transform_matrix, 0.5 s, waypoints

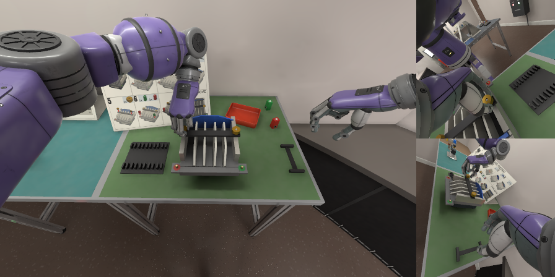R 442 -312 196, 0 0 -100, 66 75 0, 35, tips 15 21 125, 24 72 125, 6 72 125, -10 40 66. L 499 77 152, 0 0 -100, 99 -15 0, 20, tips 15 -28 125, 24 -63 126, 7 -64 125, -10 -43 56. Base. Head 0 50. Camera 159 0 503, 64 0 -76, 0 -100 0
right matrix: -0.754 0.657 -0.001 0.442 0.657 0.754 0.002 -0.312 0.002 0.001 -1.000 0.196; gripper: 0.035; thumb: 0.015 0.021 0.125; index: 0.024 0.072 0.125; middle: 0.006 0.072 0.125; ring: -0.010 0.040 0.066
left matrix: 0.148 0.989 0.005 0.499 0.989 -0.148 0.001 0.077 0.002 0.005 -1.000 0.152; gripper: 0.020; thumb: 0.015 -0.028 0.125; index: 0.024 -0.063 0.126; middle: 0.007 -0.064 0.125; ring: -0.010 -0.043 0.056
base: 0.000 0.000 0.000
head: -0.001 0.870

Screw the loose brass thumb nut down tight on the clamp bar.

right matrix: -0.752 0.660 -0.001 0.442 0.660 0.752 0.001 -0.312 0.002 0.000 -1.000 0.197; gripper: 0.036; thumb: 0.015 0.021 0.124; middle: 0.007 0.073 0.125
left matrix: -0.621 0.784 0.007 0.499 0.784 0.621 -0.002 0.075 -0.006 0.004 -1.000 0.158; gripper: 0.028; thumb: 0.015 -0.025 0.125; index: 0.023 -0.067 0.126; middle: 0.007 -0.067 0.125
base: 0.001 0.000 0.000
